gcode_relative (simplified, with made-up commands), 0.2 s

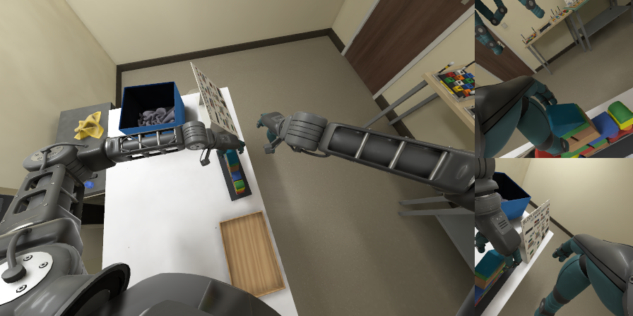R 508 -1 404, 1 -1 -100, 81 59 0, 96, tips 15 -9 124, 24 102 126, 6 102 125, -10 40 66. L 461 122 272, 2 1 -100, -60 80 -1, 67, tips 14 -6 124, 24 -87 126, 7 -87 125, -10 -40 65. Base. Head 17 69. Camera 213 17 903, 35 11 -93, 30 -95 0

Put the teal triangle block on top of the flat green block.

T1 G91 G1 X0.0 Y0.0 Z0.0 A0.0 B0.0 C0.0 S95.2
T2 G91 G1 X0.6 Y1.2 Z13.9 A0.0 B0.0 C0.0 S66.7
